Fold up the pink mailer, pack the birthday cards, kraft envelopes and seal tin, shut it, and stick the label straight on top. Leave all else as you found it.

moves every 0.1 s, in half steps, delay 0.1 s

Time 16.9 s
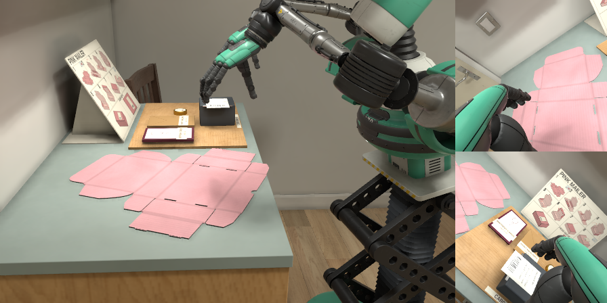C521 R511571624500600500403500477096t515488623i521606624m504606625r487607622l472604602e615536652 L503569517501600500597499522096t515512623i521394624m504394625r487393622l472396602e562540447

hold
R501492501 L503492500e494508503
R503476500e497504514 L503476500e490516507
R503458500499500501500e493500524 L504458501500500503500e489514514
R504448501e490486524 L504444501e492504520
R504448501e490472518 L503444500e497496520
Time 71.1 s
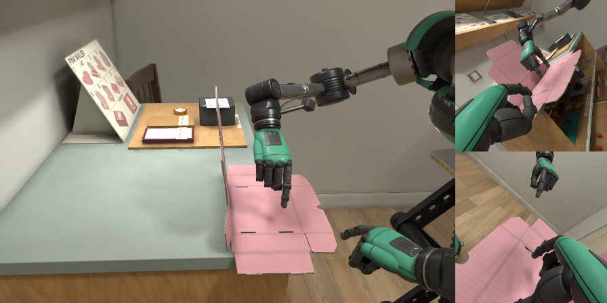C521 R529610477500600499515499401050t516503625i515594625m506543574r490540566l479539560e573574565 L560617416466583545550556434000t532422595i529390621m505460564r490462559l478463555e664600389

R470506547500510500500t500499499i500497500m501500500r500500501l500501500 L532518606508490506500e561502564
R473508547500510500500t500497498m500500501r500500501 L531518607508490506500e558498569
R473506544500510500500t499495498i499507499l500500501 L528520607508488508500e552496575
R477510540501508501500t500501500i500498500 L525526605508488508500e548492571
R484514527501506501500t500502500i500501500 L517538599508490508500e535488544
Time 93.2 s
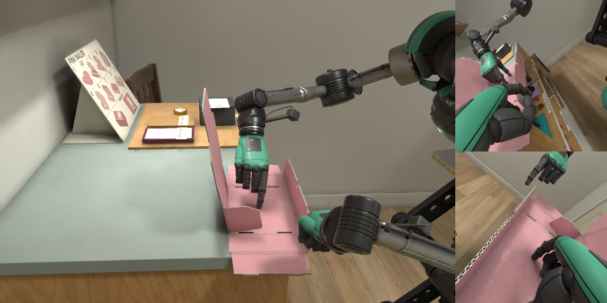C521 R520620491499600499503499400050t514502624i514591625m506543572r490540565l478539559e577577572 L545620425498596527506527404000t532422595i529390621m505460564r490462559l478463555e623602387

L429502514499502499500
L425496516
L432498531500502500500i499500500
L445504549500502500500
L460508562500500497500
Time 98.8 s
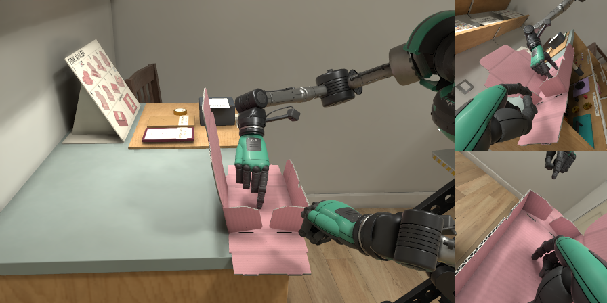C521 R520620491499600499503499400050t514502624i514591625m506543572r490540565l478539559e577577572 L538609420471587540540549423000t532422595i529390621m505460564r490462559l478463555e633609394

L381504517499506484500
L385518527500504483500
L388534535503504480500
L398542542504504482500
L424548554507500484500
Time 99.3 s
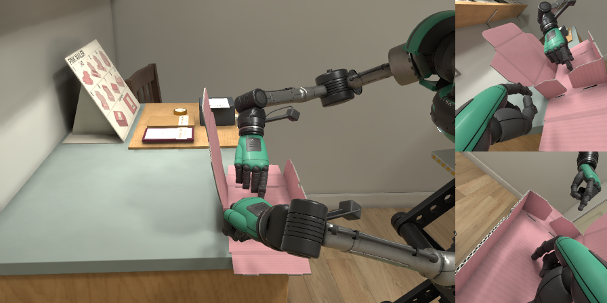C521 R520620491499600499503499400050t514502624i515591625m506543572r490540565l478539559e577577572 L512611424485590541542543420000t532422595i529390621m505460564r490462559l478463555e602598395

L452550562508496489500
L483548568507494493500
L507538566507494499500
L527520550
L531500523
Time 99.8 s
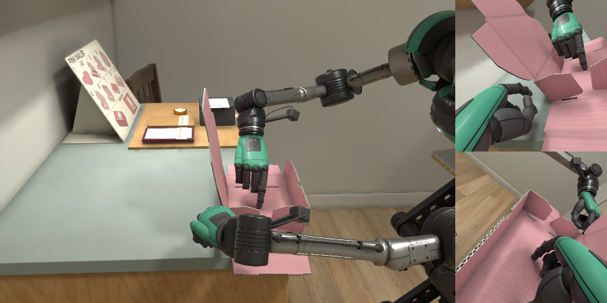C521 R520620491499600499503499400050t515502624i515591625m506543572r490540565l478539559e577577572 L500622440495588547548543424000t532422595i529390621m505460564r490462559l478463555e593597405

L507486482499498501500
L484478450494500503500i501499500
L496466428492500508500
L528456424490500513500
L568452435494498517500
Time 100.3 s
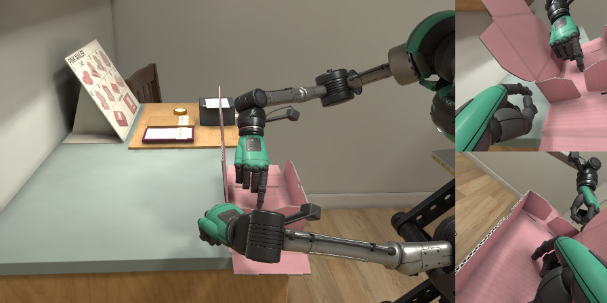C521 R520620491499600499503499400050t514502624i515591625m506543572r490540565l478539559e577577572 L502620437492589545548543423000t532422595i529390621m505460564r490462559l478463555e597598401

L595456456496496518500e600538465
L610470486497494514500e617544482
L616482514499492507500
L615496538499492501500
L613506551499490499500
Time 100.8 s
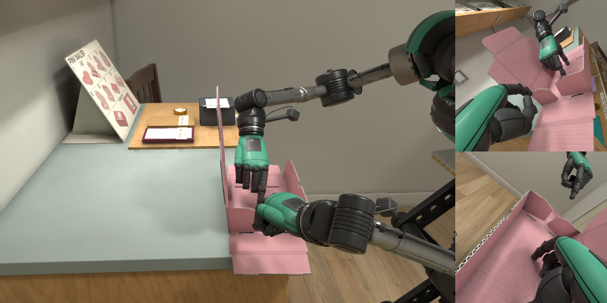C521 R520620491499600499503499400050t514502624i515591625m506543572r490540565l478539559e577577572 L526608426476589539545546423000t532422595i529390621m505460564r490462559l478463555e622606393

L610508557500490497500
L603512558500490497500
L576530562504486501500e609510558
L545552568510484504500e598510578
L511566568513482507500
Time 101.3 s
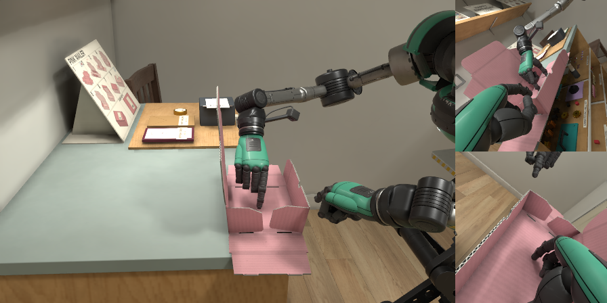C521 R520620491499600499503499400050t514502624i514591625m506543572r490540565l478539559e577577572 L553611439472589536552546428000t532422595i529390621m505460564r490462559l478463555e653611401

L487562561513484510500e544502552
L466538542508490506500e501502510
L460510523e473506487
L486500494
L520504472
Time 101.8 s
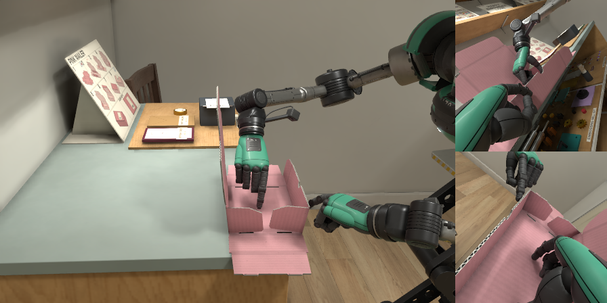C521 R520620491499600499503499400050t514502624i515591625m506543572r490540565l478539559e577577572 L550621452463584540557554438000t532422595i529391622m505460564r490462559l478463555e660612411

L518492442497506503500
L496476419494514503500
L473464405493520504500
L466460401493520504500
L463456401493520504500
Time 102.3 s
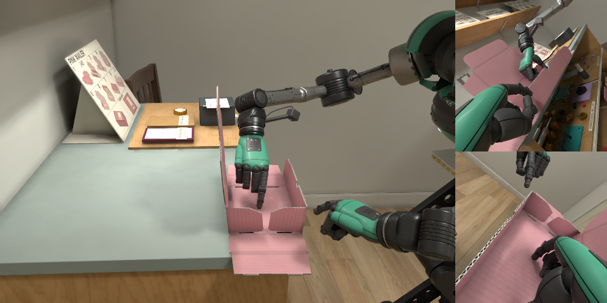C521 R520620491499600499503499400050t514502624i514591625m506543572r490540565l478539559e577577572 L551617437464584540550554432000t532422595i529390622m505460564r490462559l478463555e658609400

L468458408492518503500
L477474441
L489492477497504500500
hold
hold
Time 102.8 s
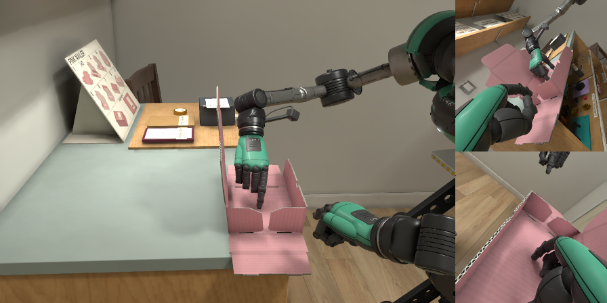C521 R520620491499600498503499400050t514501624i515591625m506543572r490540565l478539559e577577572 L546609419467585540540552424000t532422595i529390622m505460564r490462559l478463555e646605389

hold
hold
Lt500502502i499500500
Lt499516516i495501501m500500502
Lt494542529i491502502m501499505r500499501l501500501
Lt489567527i492504502m501498507r500498505l501499502
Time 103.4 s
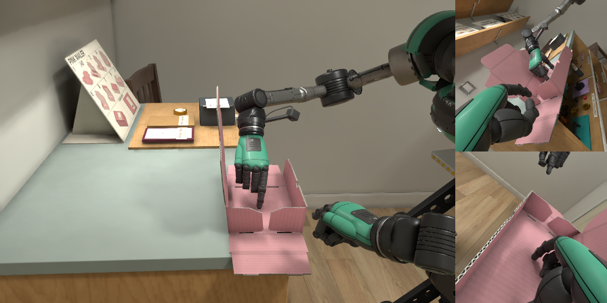C521 R520620491499600499503499400050t514502624i515591625m506543572r490540565l478539559e577577572 L546609419466585540540551424000t532431605i526390622m505460565r490462559l478463555e646605389

Lt487565513i492504501m501499506r500499504l501499503
Lt488548500m500498505r500500503
Lt493526496r500500502
Li499500500m500498502l500500501
Lr500499501
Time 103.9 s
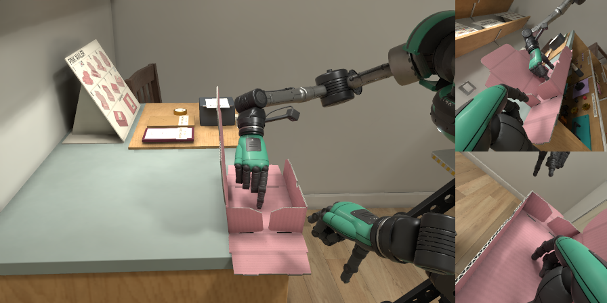C521 R520620491499600499503499400050t514502624i515591625m506543572r490540565l478539559e577577572 L546609419466585540540551424069t516509624i516394623m506457574r490461564l479462558e646605389

Lr500499501l500499501
Lr500499501
L501512501506494506500t499491501i499511502r500499501
L511536500516480518500t499485501i499517502
L523556500523466528500t500486501i500516501
L527562499525460531500t500488500i500512500
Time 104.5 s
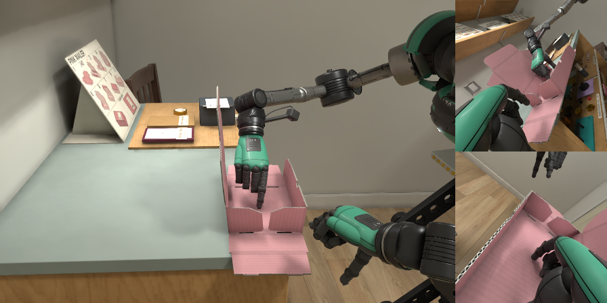C521 R520620491499600499503499400050t515501624i515591625m506543572r490540565l478539559e577577572 L546612419459581542541557429057t515503624i515405625m506456574r490460566l478461559e651608394

L524566499525462531500t500496500i500503500e575512617
L517574500524466530500t501483499i501515499m500500498r500500498l501500499e555500589
L503580500518474524500t500496500i500502500m499500500r500500501l501500501e527498552
L484584501511488517500t501489499i501510499m500500499r500500499l501500500e494504511
L465570507506498508500t500504500i500495500m500500501r500500501l500500501e470508476
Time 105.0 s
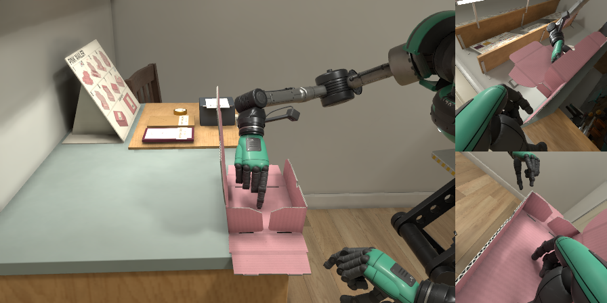C521 R520620491499600499503499400050t514502624i514591625m506543572r490540565l478539559e577577572 L551629419428557539541581457031t515485624i515423625m506456573r490460565l479461559e668611420

L446536514e463508458
L448494516500504500500e469504458
L466456508497508500500e484496456
L484432504497516497500
L489426508497526492500i499499500
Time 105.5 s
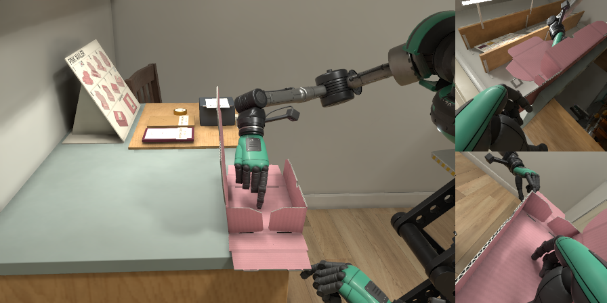C521 R520620491499600499503499400050t514502624i515591625m506543572r490540565l478539559e577577572 L541634422426553541537583459036t515489624i515418625m506456574r490460566l479461560e661612411

L483426514497534486500i499498500
L475430520497542483500
L470438524496546482500
L463448525493550482500i500498500
L459454530487552482500i500498500
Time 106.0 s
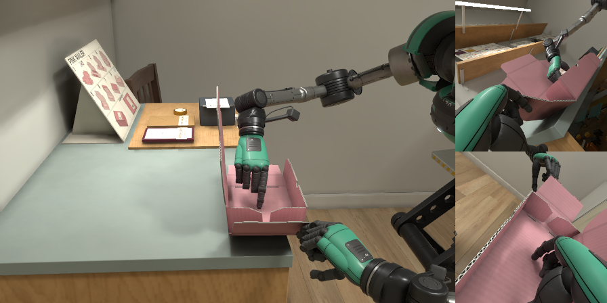C521 R520620491499600499503499400050t514502624i514591625m506543572r490540565l478539559e577577572 L538616426449562560531578446037t515489624i515418625m506456574r490460566l479461560e649606391

L455460531483550483500
L455464537477548483500i500498500
L455466540472546486500i500498500
L459470547467540490500
L466476557465528493500
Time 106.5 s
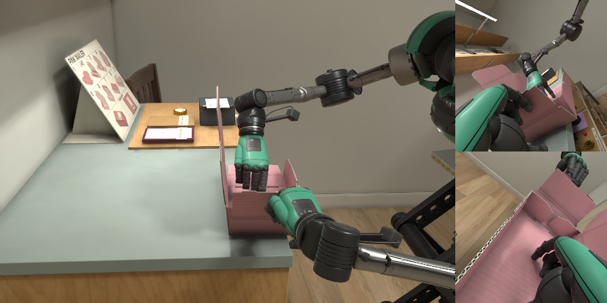C521 R520620491499600499503499400050t514502624i515591625m506543572r490540565l478539559e577577572 L530606435487577563512564424037t516489624i515417625m506456574r490460566l479461560e616596382

L477484565463518494500
L487492566466508497500i500498500
L493502558475502500500
L496508544480500500500i500498500
L496514533486500500500e487492504
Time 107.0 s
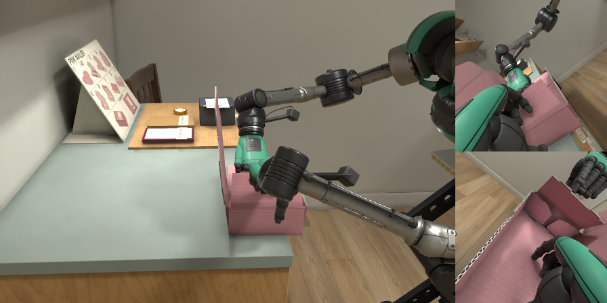C521 R520620491499600499503499400050t514501624i515591625m506543572r490540565l478539559e577577572 L526603449499592539501539408036t515489624i515420625m506456574r490460566l479461560e599589386

L496518524489500500500
L494512511t499499500
L496496496506500500500i499495500
L496492490t500498500i500499500
L497504503499500499500i499500500
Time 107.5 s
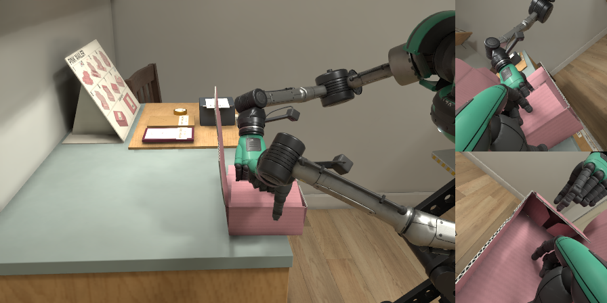C521 R520620491499600499503499400050t514502624i515591625m506543572r490540565l478539559e577577572 L525604453499595532501532405037t515489624i515418625m506456574r490460566l479461560e597588387

L496514518489500500500t500498500i500502500
L496518524482500499500t500494500i500507500m500500499r500500499l500500499
L496516518479500499500t501488499i501511499m500500497r500500497l500500497
L496516513479500499500t500499500i500499500m500500501r499500500l501500500
L496514507483498500500t500504500r500500501l500500501
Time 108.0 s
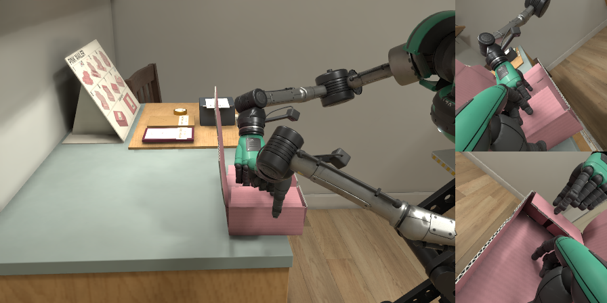C521 R520620491499600499503499400050t514502624i515591625m506543572r490540565l478539559e577577572 L525606455500597524501524403026t515482624i515424625m506456573r490460565l479461558e595587388

L496510504i500494501m500500502
L496506501497500500500i500495501
L496506501
hold
L497508503497500500500t500498500i500501500
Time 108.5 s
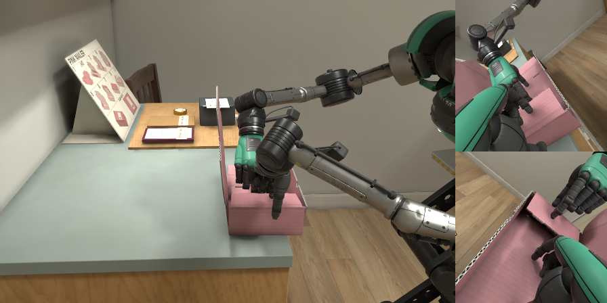C521 R520620491499600499503499400050t514502624i515591625m506543572r490540565l478539559e577577572 L525607456500599516501516401032t515485624i515420626m506456575r490460566l478461559e593586389

L500514506490500499500t500493499i500507499m500500498r500500499l501500499
L500520508483500500500t500487498i501513498m500500497r500500497l501500497
L499526510476500499500t501480497i502520497m500500497
L496526510470500499500t501489498i502512498m500500497r500500497l501500497
L497528508465498499500t500508502i500496501m500500502r500500502l500500502
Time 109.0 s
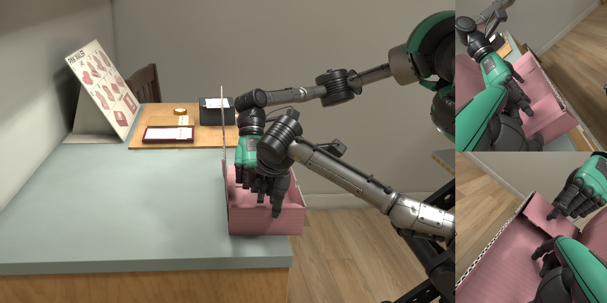C521 R520620491499600499503499400050t514502624i515591625m506543572r490540565l478539559e577577572 L526610457499600506501506400016t515474623i515429624m506456572r490460563l479461557e592585390

L496526510462500499500m500500502r500500502
L497526508462500499500t499509502i499492502m500500502
L496520504467500499500t500498500i500502500m500500501r500500501l500500501
L496518501475500500500t501490499i501509499m500500499r500499500l500500499
L496514499483500500500t501490498m500500498r500499498
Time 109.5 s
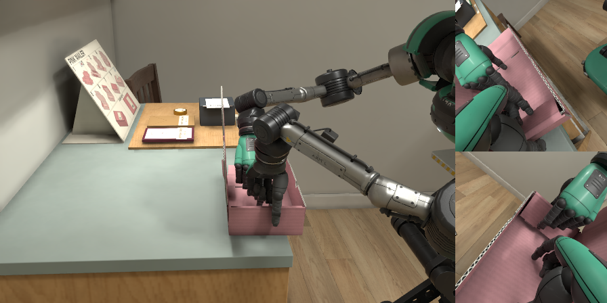C521 R520620491499600499503499400050t514502624i515591625m506543572r490540565l478539559e577577572 L526616458500597475502475403026t515481625i515424626m506456573r490460565l479461559e585582395

L496510496487500499500t500493499i500507499l500499498
L496506496490500499500t500493499i500507499
L496506496492500500500t500493499i501508499m500500499
L497504494t500493498i501510498r500500499
L497502494t500492498i501511497m500500499l501500499
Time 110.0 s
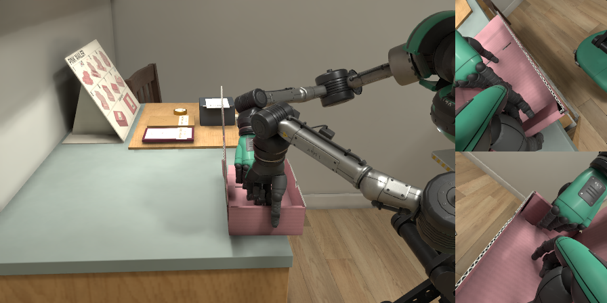C521 R520620491499600499503499400050t514502624i515591625m506543572r490540565l478539559e577577572 L526617457501593464502464407014t516472624i515431625m506457571r490459563l478460557e583580398

L497502494501500499500t500492498i501513497m500500499
L497502494503500500500t501492498i502514497r500500499
Lt501491498i502515496m500500499l500500499
Lt501490498i502517496r499500499
L496502496501500499500t501489497i502518495m500500499
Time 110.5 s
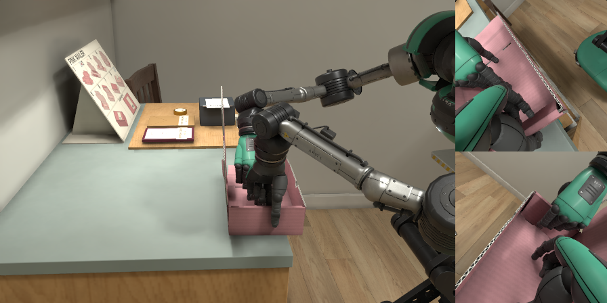C521 R520620491499600499503499400050t514502624i515591625m506543572r490540565l478539559e577577572 L526617457500594465502465406011t515470623i515431625m506457569r490459562l479460556e583581397

Lt501488497i503519495r500499499l500500499
L496500493507500499500t501486496i503521494m500499499
L497494492517500500500t501485496i503521494r500499499
L497492489527498501500t501484495i503522493m500500499
L497492489531498500500t502483494i504523492m500500499r500500499
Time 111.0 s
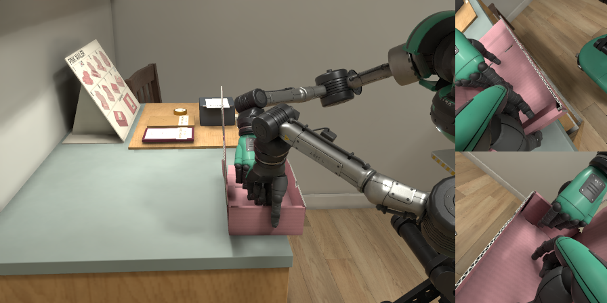C521 R520620491499600499503499400050t514502624i515591625m506543572r490540565l478539559e577577572 L526617456500596471501471404009t515468623i515433625m506456568r490458560l478460555e585581395

L496490490533500501500t502482494i504524492l500499499
L496490490533500501500t502482494i504525491m500500499r500500499
L497492492527500501500t502480493i504524491
L496494493516500499500t502478491i504525490r500500499
L496494496t503477491i505527489
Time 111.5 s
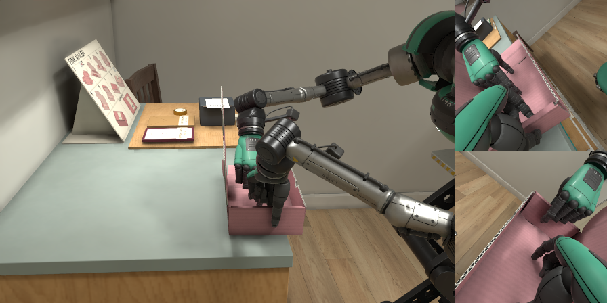C521 R520620491499600499503499400050t515502624i515591625m506543572r490540565l478539559e577577572 L526616456499600497502497400005t515466623i516436624m506456566r490458559l478459554e592585390

hold
Lt503475490i505529488m500500499r500499499l501500499
Lt504473489i506530487
L496496501492500500500t502486495i503516495
L496498510475500500500t500501500i499500500m500500501r500501501l499500501
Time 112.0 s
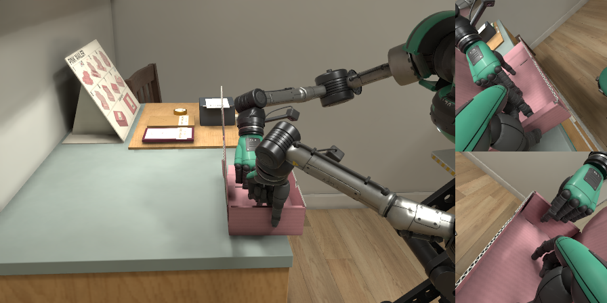C521 R520620491499600499503499400050t515502624i515591625m506543572r490540565l478539559e577577572 L526616456500600500502500400004t515465624i516437625m507456565r490458558l479459553e592585390

L497500514465500501500
L497502514466500500500t499500500i499498500
L496508510473500499500t500497499i500499500
L496510507479500499500t500497499i500499500
L496510504486500500500t500501499i500495500
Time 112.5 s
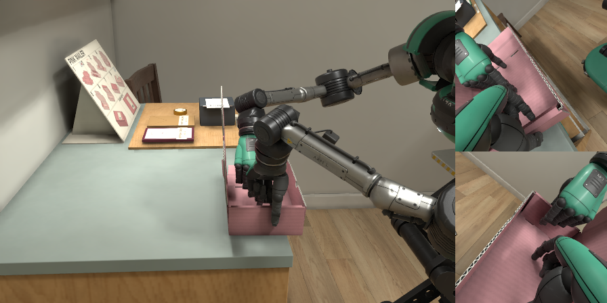C521 R520620491499600499503499400050t514502624i515591625m506543572r490540565l478539559e577577572 L526616457500597476502476403010t515470625i515435625m507456566r490459559l478459554e585582395

L497512503490500499500
L496512501493500499500t500496498i500500499
L496508499493500499500t500497500i500501500m500500508r500501507l501502506
L497506497494500500500t501487497i501512498m500501507r500501505l501502505
L497504497494500500500t503475492i504524493m500500502r500500501l501500501
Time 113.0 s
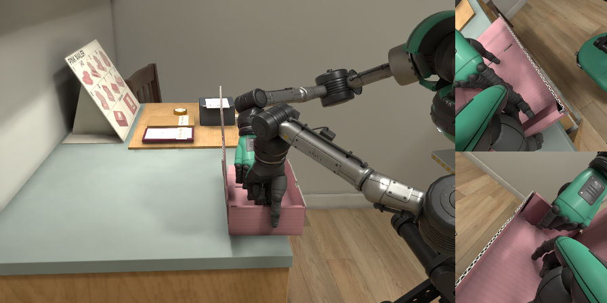C521 R520620491499600499503499400050t514502624i515591625m506543572r490540565l478539559e577577572 L526618457500594467502467406013t515472624i515431625m507456568r490459561l478460555e583581397

L497504497t504464484i506536484m500500497r500500497
L497504497l501499497
L499504499t504466484m500500497r500500497
L497504503501500499500t504466483i503520490m500500497l500499498
L497504503m500500497r500500497l500500498
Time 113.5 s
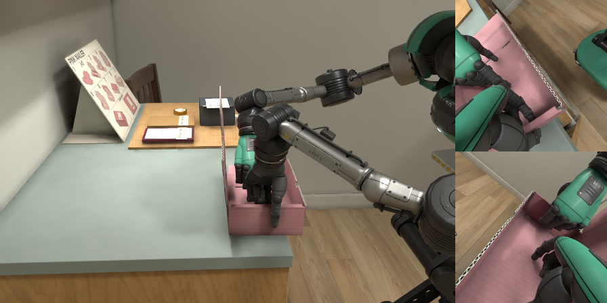C521 R520620491499600498503499400051t514501624i515591625m506543572r490540565l478539559e577577572 L526618456500593464502464407000t516464622i518446621m507457569r490459561l479460555e583581397

L499502501503502500500m500500497l500500498
L497502503503502500500t505467483m500500497r499499498l500499498
hold
L497502503501500499500m500499498r500499498l500499498
hold
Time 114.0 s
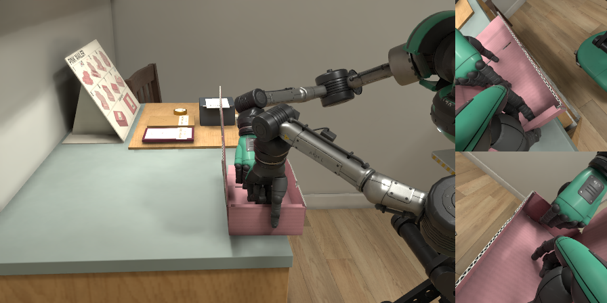C521 R520620491499600499503499400051t514501624i515591625m506543572r490540565l478539559e577577572 L526618456500594466502466406000t515464623i517445622m507456564r490459557l478459552e584581396

hold
Lm500500499r499498499
hold
hold
L497498500514500500500
L497494497525500500500
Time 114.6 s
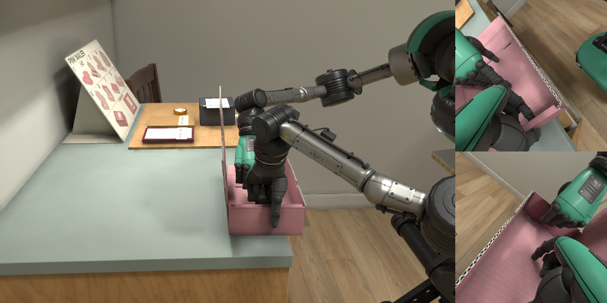C521 R520620491499600499503499400050t514501624i515591625m506543572r490540565l478539559e577577572 L526618456500595467502467405000t515463622i517445622m507455563r490457555l478458551e584581396

L499492496531500500500
L499490496531500500500
L497490494533500501500t506467482
L497488494531500500500
L496490496521500501500i503520490
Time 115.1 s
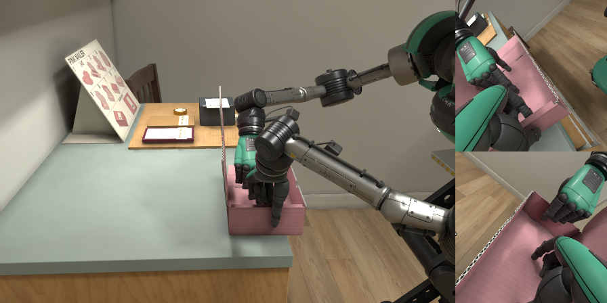C521 R520620491499600499503499400050t515502624i515591625m506543572r490540565l478539559e577577572 L526616456500600493501493400000t516464623i517446622m507453562r490457555l478458551e590584391

Li503519490
Lt506462480i504523488
L497494500i504524487
Lt505466484i503522490
L497502500t504474488i503515494
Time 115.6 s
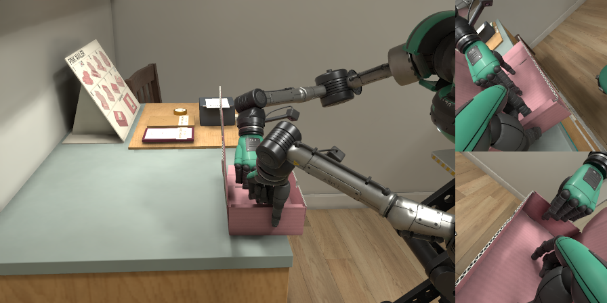C521 R520620491499600499503499400050t515502624i515591625m506543572r490540565l478539559e577577572 L526616455499600499501499400000t516463623i517445623m507453562r490457555l478458551e592585390

L497510500t503480492i501509497
L499516499t503484494i500505498
L499522499t502487495i499503499
L499528499t502488496i499500500
L497532497t502490497i499499500
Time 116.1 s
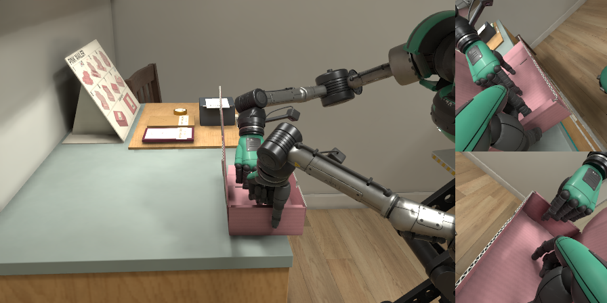C521 R520620491499600499503499400050t514502624i514591625m506543572r490540565l478539559e577577572 L526616455498600500501500400000t516464624i516444624m507453561r490457555l478458551e592586390

L497536497t499492498i500502499
L497542497500500494500t499492498i500501499
Lt499492498m500501503r500500501
Ll500500501
Lt500491498i500499501m500501505r500501501
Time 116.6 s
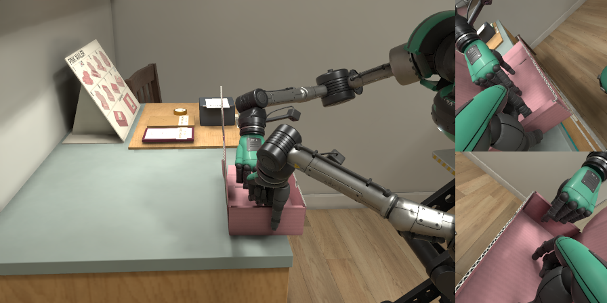C521 R520620491498600499503499400050t513502624i514592625m506543572r490540565l478539559e577577572 L526617456498600500501500400003t516467625i516445623m507454560r490457556l478458551e592586390

Lr500501501l501501501
L499536493t500492498r500501501l501501501
Li500499500m499501506r500500501
Lr500500501
Ll500500501
Lm500501506
hold
Ll501500500
Ri501498500
R499526501t502501501i501499500m500500501 L499528493t499497499i499495501r500500501l501500501
R499524501t502499501i501501501 L499518493t499513500i498482502m500502511r500500503l500500503
R499520504500502497500t502497501i501503501m500500501r500500501l501500501 L499506493t500526500i499471502m500501512r500500504l500500504
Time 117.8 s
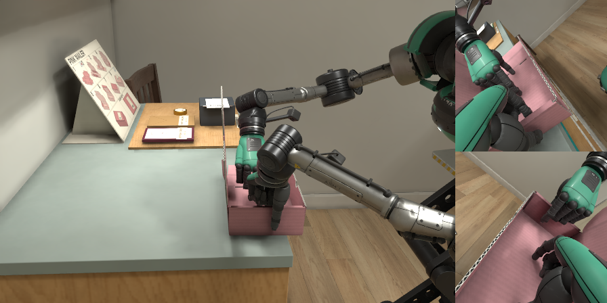C521 R520620491498600499503499400050t513502624i514592625m506543573r490540565l478539559e577577572 L526617456498600500501500400004t516467625i516441624m506455560r490458559l479459553e592586390

R499516504t501497500m500500501 L497496494t500528500i500474500m500501513r500502506
R500500503t502495500i501504499 L497480497t500518499m499499511r500502504e494486494
R503478503t502495500i501503499 L499458501m499499508r500501503l500500501
R503450503t501498500 L500440503
R504428507 L503434506m501500500l500501501
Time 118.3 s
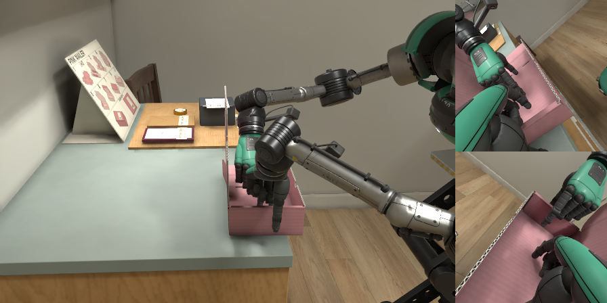C521 R520619492500600499502499400055t515499624i515595625m506543574r490540566l479539560e577576573 L525613455500600500501500400048t515496625i515410625m506456574r490460565l478459557e591584389

R510418518t500501500i500499500 L504446518m500500499
R511412534e501462530 L501464533
R510420555 L497484545501500499500m500500499l501501501
R506436574 L496496552
R503460588 L497508554
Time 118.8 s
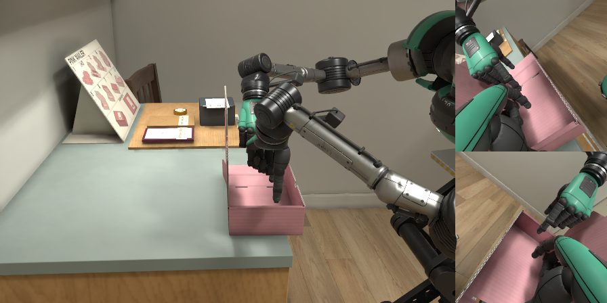C521 R522598498499600499502499400055t515499624i516595625m506543574r490540566l479539560e578568579 L525600461500600500501500400050t515497624i515409625m506456575r490460566l478460559e586580392

R500480599499502499500 L497514554
R496498603493506499500 L497522542
R489510605489510500500 L499526527
R483522605482516501500e554498548 L499530513
R479526603479520501500e555500544 L499530504501500501500
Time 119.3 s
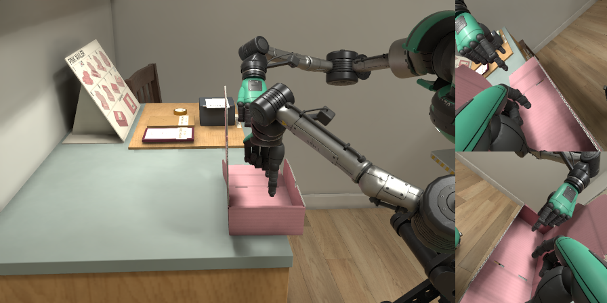C521 R521593523499600495498495400055t515499624i516595625m506543574r490540566l479539560e588566592 L525604473501600500501500400050t515497624i515409625m506456574r490460566l479461559e583582399

R476528603476522501500e551502537 L500532500
R477530602475520503500 L501532499
R483522574482516501500 L501522499
R491510534 L500510500
R499502504
